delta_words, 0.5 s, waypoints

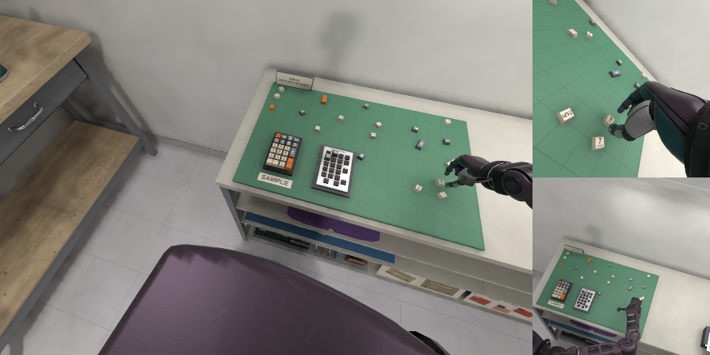R 500 540 278, 0 100 0, 24 0 97, 13, tips 12 21 104, 12 57 105, 5 36 62, -9 34 55, -18 33 50. Base. Camera 587, 0 89 46, 100 0 0

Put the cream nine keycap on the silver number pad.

R right 1 down 25 away 3 tipaway 0 close 7t500504500i500495500m500500500r500500500l500500500 B500500500
